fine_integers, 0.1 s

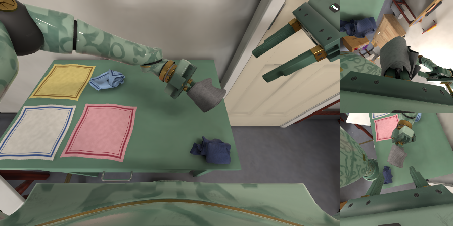R 393 -208 1111, 3 57 -82, 100 -5 0, 70. L 394 -110 985, -53 -82 -22, 42 -48 77, 7. Base. Head 0 60. Camera 155 0 1302, 50 0 -87, 0 -100 0
39252,-20807,111129,-19218,-18366,-6015,6988,39371,-11005,98515,18820,792,-8752,685,0,0,0,11,10470

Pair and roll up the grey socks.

39243,-20801,111135,-19213,-18364,-6017,6988,39285,-10961,98462,18751,-598,-8563,39,14,-1,0,11,10464
